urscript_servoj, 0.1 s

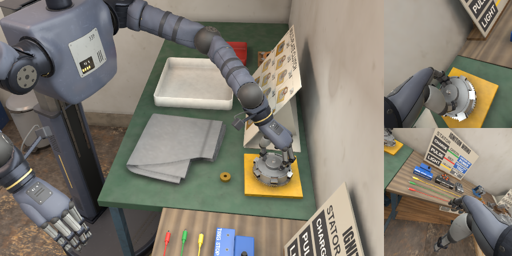R joints -4 142 -34 124 -17 3 148, 416 -447 1052, 0 0 -100, 100 0 0, 96, tips 15 -12 123, 21 106 124, 4 106 125, -13 107 122, -28 104 102. L joints 74 16 -81 60 50 -58 46, 721 68 920, 0 -1 -100, -99 11 0, 41, tips 15 -18 124, 24 -73 125, 6 -74 125, -10 -40 61, -21 -40 55. Torso joints 725. Camera 892 -688 1705, -39 65 -65, 87 49 -4
servoj([-0.0651, 2.4757, -0.6008, 2.1555, -0.3026, 0.0569, 2.5793]) # right
rq_move(0) # right
set_thumb([0.015, -0.012, 0.123]) # right
set_index([0.021, 0.106, 0.124]) # right
set_middle([0.004, 0.106, 0.125]) # right
set_ring([-0.013, 0.107, 0.122]) # right
set_little([-0.028, 0.104, 0.102]) # right
servoj([1.2979, 0.2710, -1.4199, 1.0428, 0.8648, -1.0073, 0.7955]) # left
rq_move(147) # left
set_thumb([0.015, -0.018, 0.124]) # left
set_index([0.024, -0.073, 0.125]) # left
set_middle([0.006, -0.074, 0.125]) # left
set_ring([-0.010, -0.040, 0.061]) # left
set_little([-0.021, -0.040, 0.055]) # left
set_torso([0.725])

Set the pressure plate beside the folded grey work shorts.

servoj([-0.0633, 2.4755, -0.6022, 2.1563, -0.3030, 0.0569, 2.5788]) # right
servoj([1.3035, 0.2742, -1.4164, 1.0508, 0.8667, -1.0146, 0.7951]) # left
rq_move(186) # left
set_thumb([0.016, -0.035, 0.121]) # left
set_index([0.023, -0.064, 0.123]) # left
set_middle([0.006, -0.065, 0.123]) # left
set_ring([-0.010, -0.041, 0.058]) # left
set_little([-0.021, -0.041, 0.054]) # left
